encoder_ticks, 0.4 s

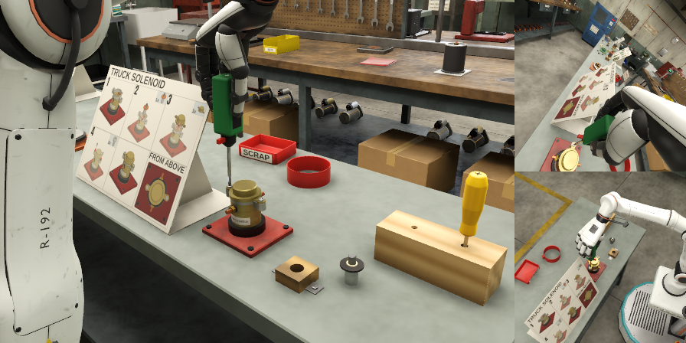R joints -3 9 82 10 90 -98, 592 165 259, 0 2 -100, 35 94 2, 38, tips 16 37 176, 30 92 177, 6 99 179, -18 90 173, -39 94 155. Torso joints 410. Base. Camera -64 -349 499, 75 51 -42, 55 -84 -4
2014,2151,2977,2158,3069,934,38,16,37,176,30,92,177,6,99,179,-18,90,173,-39,94,155,410,0,0,2048

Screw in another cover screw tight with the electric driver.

2019,2196,2919,2132,3169,816,22,35,70,166,29,81,174,5,85,174,-18,90,173,-39,93,155,409,0,0,2048
